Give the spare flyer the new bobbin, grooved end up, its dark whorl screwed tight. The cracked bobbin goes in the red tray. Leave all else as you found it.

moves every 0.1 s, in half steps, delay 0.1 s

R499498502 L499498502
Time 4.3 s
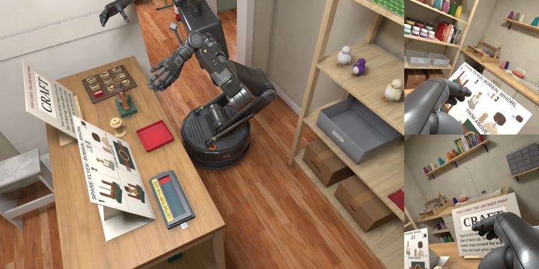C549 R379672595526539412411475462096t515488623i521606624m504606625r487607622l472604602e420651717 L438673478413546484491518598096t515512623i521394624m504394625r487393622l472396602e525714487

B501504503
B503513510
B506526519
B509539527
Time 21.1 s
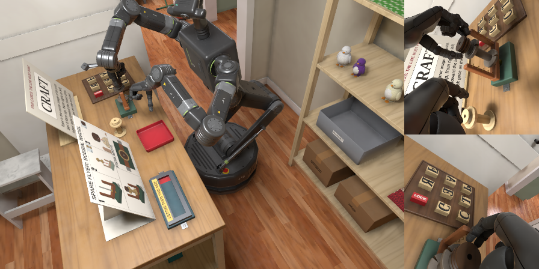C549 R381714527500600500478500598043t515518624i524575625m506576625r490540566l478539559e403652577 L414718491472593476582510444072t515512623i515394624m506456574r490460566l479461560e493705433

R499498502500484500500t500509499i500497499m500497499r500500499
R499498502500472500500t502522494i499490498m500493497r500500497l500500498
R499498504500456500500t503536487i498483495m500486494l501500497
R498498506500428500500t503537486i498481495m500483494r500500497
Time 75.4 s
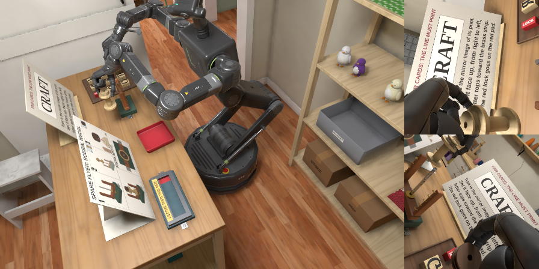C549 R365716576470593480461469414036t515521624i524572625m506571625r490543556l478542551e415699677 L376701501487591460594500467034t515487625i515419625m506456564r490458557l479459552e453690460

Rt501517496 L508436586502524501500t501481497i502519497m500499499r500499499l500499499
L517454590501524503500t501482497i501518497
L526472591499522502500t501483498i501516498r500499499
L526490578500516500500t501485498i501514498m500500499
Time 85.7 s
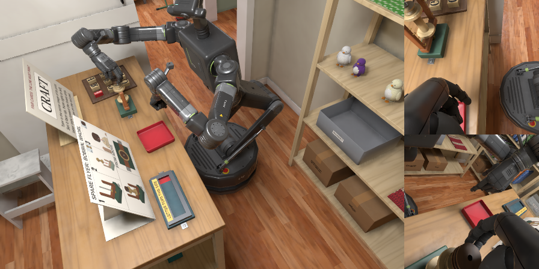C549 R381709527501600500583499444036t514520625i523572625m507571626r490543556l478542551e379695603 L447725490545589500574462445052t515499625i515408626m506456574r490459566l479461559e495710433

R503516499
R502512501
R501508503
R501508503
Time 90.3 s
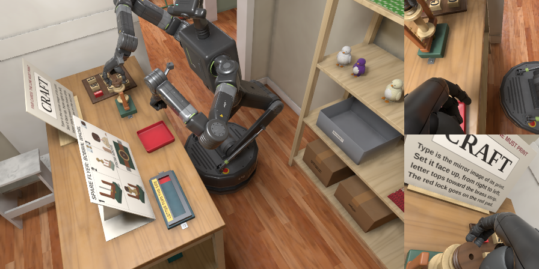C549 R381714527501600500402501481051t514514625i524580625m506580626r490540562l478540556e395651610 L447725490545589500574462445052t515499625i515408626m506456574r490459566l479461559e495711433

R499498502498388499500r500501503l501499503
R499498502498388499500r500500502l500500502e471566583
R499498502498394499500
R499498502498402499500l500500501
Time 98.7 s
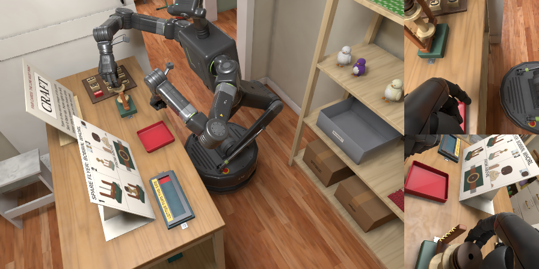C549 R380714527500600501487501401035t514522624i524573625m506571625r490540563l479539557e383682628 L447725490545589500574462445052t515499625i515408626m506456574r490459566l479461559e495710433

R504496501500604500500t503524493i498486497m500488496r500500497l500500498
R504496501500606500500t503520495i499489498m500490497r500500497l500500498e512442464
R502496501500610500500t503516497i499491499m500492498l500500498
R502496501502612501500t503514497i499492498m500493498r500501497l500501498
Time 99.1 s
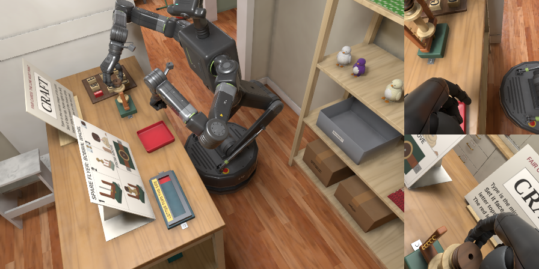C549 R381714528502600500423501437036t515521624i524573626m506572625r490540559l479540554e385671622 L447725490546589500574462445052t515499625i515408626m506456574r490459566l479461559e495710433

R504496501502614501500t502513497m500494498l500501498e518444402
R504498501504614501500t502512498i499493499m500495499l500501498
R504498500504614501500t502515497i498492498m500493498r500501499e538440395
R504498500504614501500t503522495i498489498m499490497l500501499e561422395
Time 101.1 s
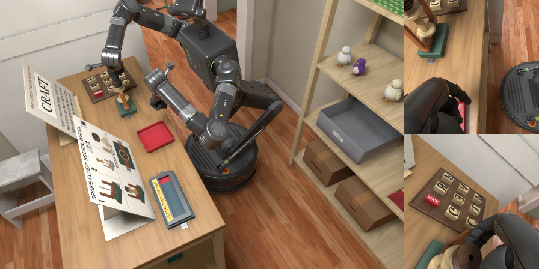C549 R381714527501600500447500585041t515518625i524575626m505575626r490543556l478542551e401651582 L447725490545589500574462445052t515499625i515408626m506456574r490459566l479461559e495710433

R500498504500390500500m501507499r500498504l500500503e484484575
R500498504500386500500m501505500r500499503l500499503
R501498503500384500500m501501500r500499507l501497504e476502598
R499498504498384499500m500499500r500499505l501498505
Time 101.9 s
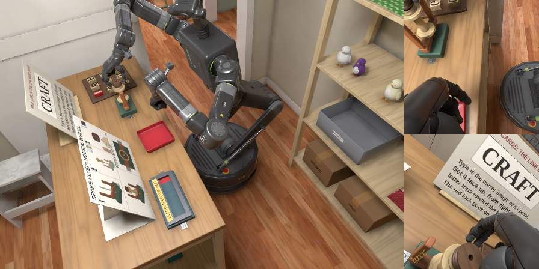C549 R381714527501600501418501443051t515514625i524580626m506580625r490540565l478540559e391658620 L447725490545589500574462445052t515499625i515408626m506456574r490459566l479461559e495710433

R499500502498398499500e477564562
R497500501498402499500l501499500
R500498500498404499500e468584516
R500498500499400497500e459608491 Le497502501
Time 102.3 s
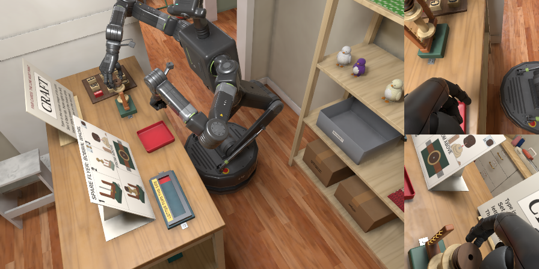C549 R381713527500600500475500403051t515514625i524580626m506580625r490540566l479539559e386672629 L447725490545589500574462445052t515499625i515408626m506456574r490459566l479461559e495710433

R499500502499400497500e460612464
R500500500499394497500
R502502501500388500500
R504498500500384500500
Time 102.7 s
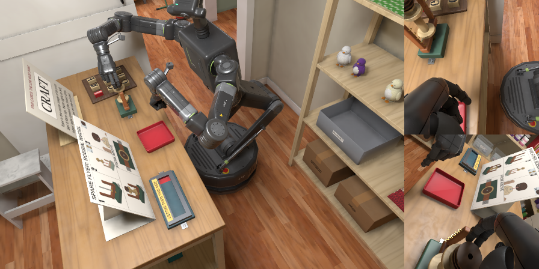C549 R380714527500600500547500412051t515514625i524580626m506580625r490540566l479539559e380689619 L447725490545589500574462445052t515499625i515408626m506456574r490459566l479461559e495710433

R504498500500398500500
R503498499500438500500
R502498501500478500500
hold
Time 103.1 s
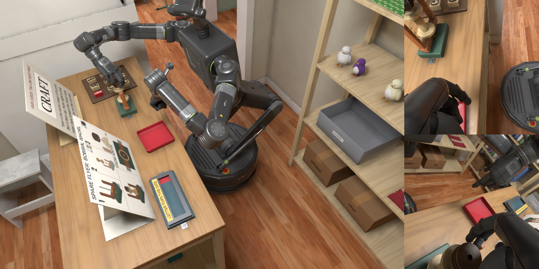C549 R381714527501600500583499444051t515514625i524580626m506580625r490540566l479539559e379691607 L447725490545589500574462445052t515499625i515408626m506456574r490459566l479461559e495710433

hold
Rt500501500i500498500m500499500
R502498501500504500500t500505500i500494500m500495500
R502498501500510500500m500495500
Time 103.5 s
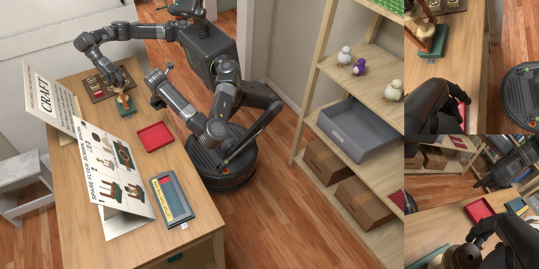C549 R381714527501600500582499443048t515515625i524578626m506578625r490540566l479539559e379691607 L447725490545589500574462445052t515499625i515408626m506456574r490459566l479461559e495710433

R501498503500516500500t500505500i500493499m500495500
R501498503500528500500t500504500m500495500
R501498503500544500500t500505500i500498500e502490541
R500498504502574501500t501508498i499495499m500497499
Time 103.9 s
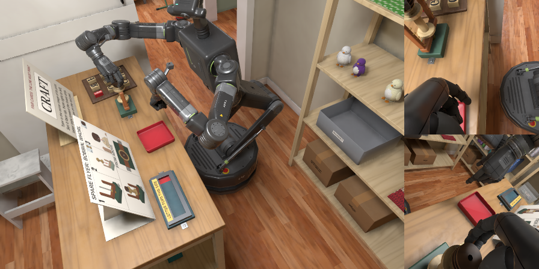C549 R381714527501600500569499428039t514519625i524573626m506572626r490540566l479539559e379691612 L447725490545589500574462445052t515499625i515408626m506456574r490459566l479461559e495710433

R500498504502598501500t503524494i498488497m500491496r500501498l500501498
R500498504499606502500t505535488i498480495m499484494r500500497l500500497
R501498503497604501500t504532490i498482496m499485495l501500497e516464555
R503496503500604500500t504531490i498481495r500500497l501500498
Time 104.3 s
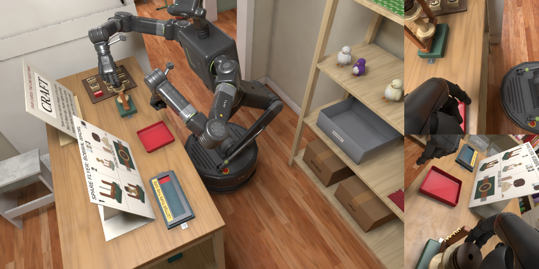C549 R380714527500600501506501400035t514522624i524572625m506571625r490540563l479539557e381686626 L447725490545589500574462445052t515499625i515408626m506456574r490459566l479461559e495711433

R503498503500606500500t504528492i498483496m500487496r500500497l501501498
R504498501499604502500t504524494i498485497m500489497l500500498
R504498501499606502500t504519495i498488497m500491497r500500497l500500498
R504498501502610501500t504514497i498490498m500494498l500500498e509440441
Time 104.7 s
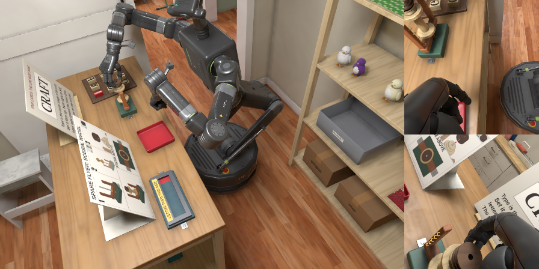C549 R381714528501600499437500423035t514522624i524572626m506571625r491540560l479539554e384676625 L447725490545589500574462445052t515499625i515408626m506456574r490459566l479461559e495711433

R504498501502612501500t503511498i499492498m500495498r499501497l500501498
R504498501502614501500t502510499m500495499l500501498
R504498501502614501500t502514497i499490498m500494498e520454396
R504498500504614500500t503519496i499488498m500492498r500501499l500501499e540432393
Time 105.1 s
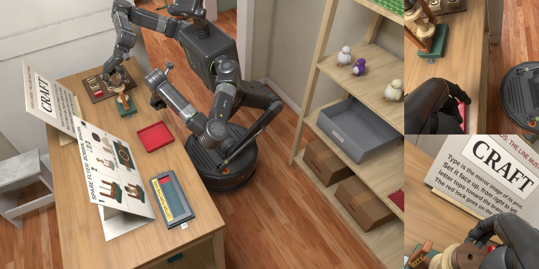C549 R381714528501600499400501492036t515520624i524572625m506571625r490541557l479541552e386665608 L447725490545589500574462445052t515499625i515408626m506456574r490459566l479461559e495711433

R504498500504614500500t503520495e564412398
R504498501504616501500t504521495i498488498m500491498r500502499l500501499e577416399
R502498501502616501500t504520495i498488497e558458404
R502498501502616501500t503519496m500492498e540490412
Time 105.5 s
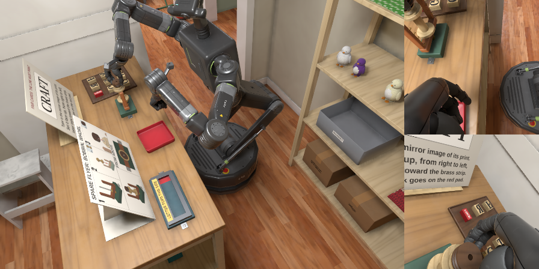C549 R381714528500600499425501566036t515521624i524572626m506571625r490542556l478542551e398651588 L447725490545589500574462445052t515499625i515408626m506456574r490459566l479461559e495711433

R502498501503614499500t503518496i499489497e530506421
R502498501503590499500t503517496i499490498m500493498
R502498501500548500500m500494498
Rt504516497
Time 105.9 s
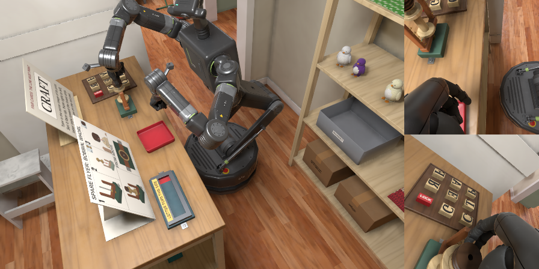C549 R381714527500600500477500597036t514521624i524572625m506571625r490543556l478542551e402653577 L447725490545589500574462445052t515499625i515408626m506456574r490459566l479461559e495711433

hold
Rt503514497i498490498m500494498
Rt502509499i499494499m500497499
R499498502500496500500t501503500i500498500m500499500
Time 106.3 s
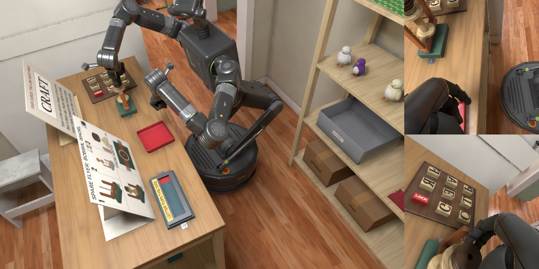C549 R381714527500600500477500597036t515520624i524572626m506571625r490543556l478542551e402653577 L447725490545589500574462445052t515499625i515408626m506456574r490459566l479461559e495711433

R499498502500490500500t500499500i501500500m500501500
R501498503500474500500t500499500i500501500m500501500
R501498503500456500500t500498500i500502500m500502500
R501498503498426499500t500498500i500502500m500502500e498480540
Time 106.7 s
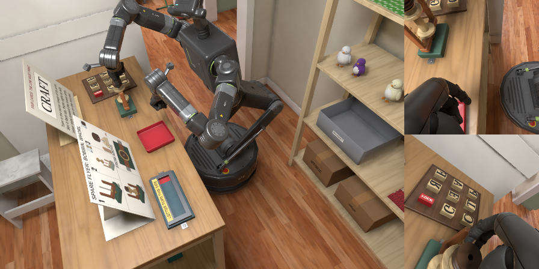C549 R381714527500600500461500592040t515519625i524575626m506573625r490543556l478542551e402651580 L447725490545589500574462445052t515499625i515408626m506456574r490459566l479461559e495711433

R500498504498402499500t500495500i500505500m500506500r500499501l500499501
R500496504500388500500m500507500r500497503e489480575
R500498504500386500500m500504500r500498506l500499504
R501498503500386500500t500499500r500499504l501499503
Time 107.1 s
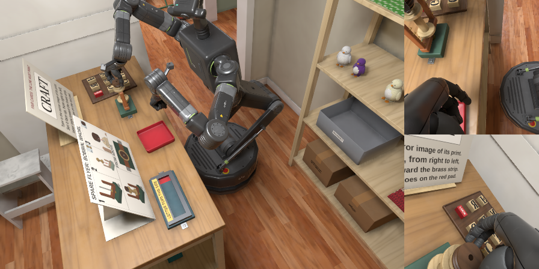C549 R381714527501600500409500541051t515514625i524579626m506580626r490540559l478541552e400648594 L447725490545589500574462445052t515499625i515408626m506456574r490459566l479461559e495711433

R499498502498386499500r500500503l501499506e469518604
R499498502498386499500i499500500r500500502
R500498504498386499500r500500502l500499504
R500498504498386499500r500500502l500500502e467562599
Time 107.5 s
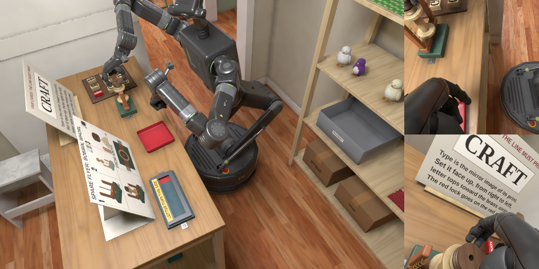C549 R381714527501600501408501461051t515514625i524579626m506580626r490540563l479539558e393654615 L447725490545589500574462445052t515499625i515408626m506456574r490459566l479461559e495711433

R499498504498392499500r500500502
R499498502498396499500r500500502
R498500499498402499500r500500502
R498500499498402499500e469580514
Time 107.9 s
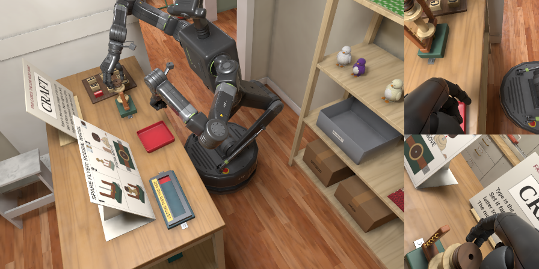C549 R381714527500600501458501409051t515514625i523579626m506580626r490540565l478539559e388668628 L447725490545589500574462445052t515499625i515408626m506456574r490459566l479461559e495711433

R500498500498402499500e462600492 Le500498500
R500500500499398497500e460612466
R500500500501392498500
R502500501500388500500
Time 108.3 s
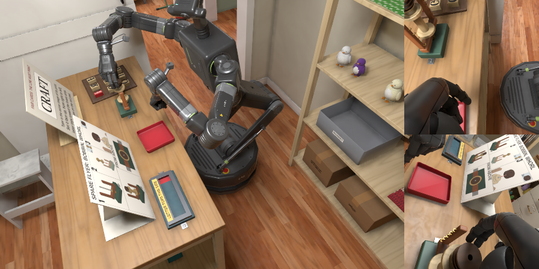C549 R380714527500600500529500404051t515514625i523579626m506580625r490540566l478539559e381687623 L447725490545589500574462445052t515499625i515408626m506456574r490459566l479461559e495711433

R504498500500386500500
R504498500498396499500
R504498500501436498500
hold
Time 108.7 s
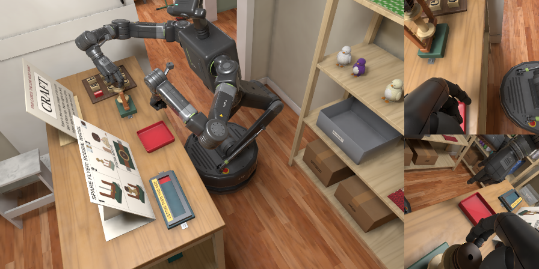C549 R381714527501600499582499442051t515514625i523579626m506580625r490540566l478539559e379691608 L447725490545589500574462445052t515499625i515408626m506456574r490459566l479461559e495710433

R503498503502496501500
R501498503
hold
hold
hold
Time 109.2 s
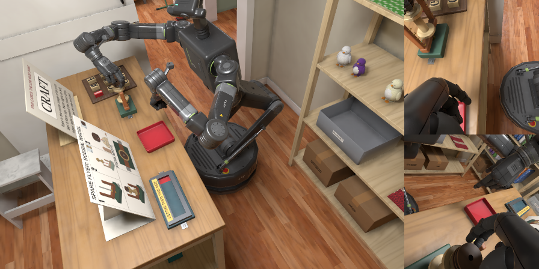C549 R381714527501600500583500444051t515514625i523579626m506580625r490540566l478539559e379691607 L447725490545589500574462445052t515499625i515408626m506456574r490459566l479461559e495710433

R501498503500502500500t500504500i500496500m500496500
R501498503500506500500t500505500i500495500m500495500
R501498503499510502500t500505500i500494500m500495500
R502498501499514502500t500505500i500494500m500495500
R501498503500528500500t500505500i500498500m500495500
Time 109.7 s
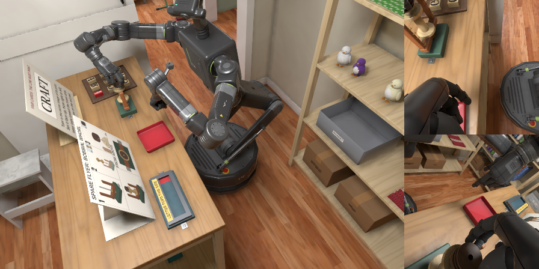C549 R381714527500600500580500440041t515518625i523574626m506575625r490540566l478539559e379691609 L447725490545589500574462445052t515499625i515408626m506456574r490459566l479461559e495710433

R501498503500546500500t500501500i500498500m500499500e502492541
R500498504500574500500t502516497i499491498m500494498r500500498l500500499
R500496504500596500500t504528492i499484496m500488495r500500497l501500497
R501498503498606499500t504532489i498483495m500485494e514470570
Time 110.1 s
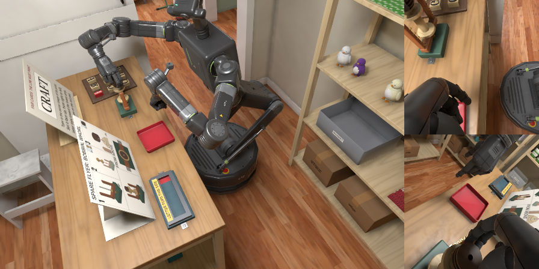C549 R381714527500600501550501413036t514521624i524573626m506572625r490540565l478539559e380689620 L447725490545589500574462445052t515499625i515408626m506456574r490459566l479461559e495710433

R503496503499606502500t504528492i498483496m500486496r500500497l501501497
R503496503499606502500t504525493i498485496m500488496r500500497
R504496501500604500500t504522495i498486497m499488497l500500498
R504496501500606500500t504519496i498488498m499491498r500500497l500500498
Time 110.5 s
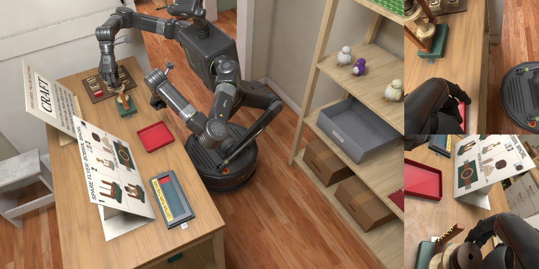C549 R380714527501600501478501402035t514522624i524572626m506571625r490540561l479540555e383680628 L447725490545589500574462445052t515499625i515408626m506456574r490459566l479461559e495710433

R504496501500608500500t504515497i499490498m500492498l500500498e512440464
R504498501501610503500t503512498i499491499m500494499r500501497l500501498
R504498501501612503500t502509499i499493499m500496499l500501498
R504498500502614501500t502508499m500496499e515448403
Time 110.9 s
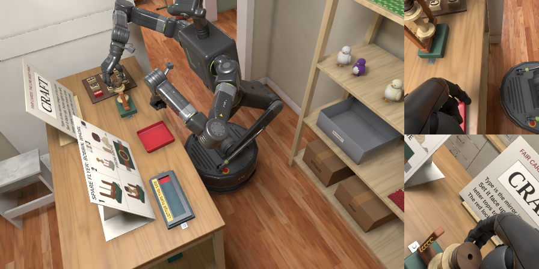C549 R381714528501600500417501445036t515521625i524573626m506571626r490540558l479541553e385669617 L447725490545589500574462445052t515499625i515408626m506456574r490459566l479461559e495710433

R504498500502614501500t502508499r499501499
R504498500504614501500t502507499i500494499m500497499r499502500e542432394
R504498500504614500500l500500501e566414394
R504498500502616501500r500501501e577418399
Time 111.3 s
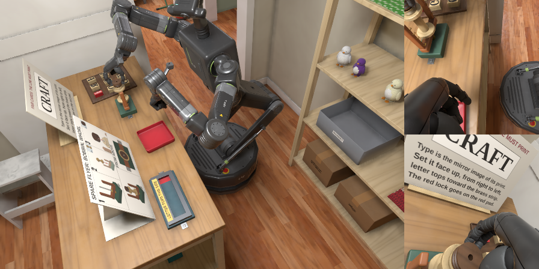C549 R381714528501600499402501521037t514520625i524572626m506571625r490542557l478541552e393656597 L447725490546589500574462445052t515499625i515408626m506456574r490459566l479461559e495710433

R502498501502616501500t503510499m500496499e558460404
R502498501502616501500t503511498i499493499r500500499l500500499
R503498499503616499500m500495499e525512422
R503498499503592499500r500501498e526506443
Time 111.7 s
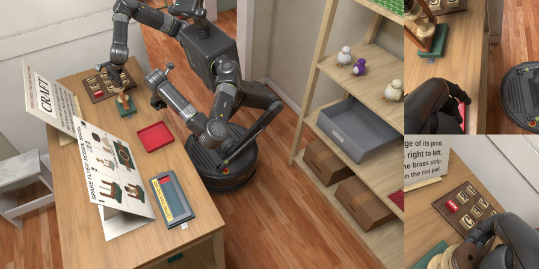C549 R381714528500600500448501586037t514520625i524572626m506571625r490542557l478541552e401652581 L447725490545589500574462445052t515499625i515408626m506456574r490459566l479461559e495710433

R502496501502548501500i499493498m500496499
R501496503500514500500
hold
Rt504511498m500495498
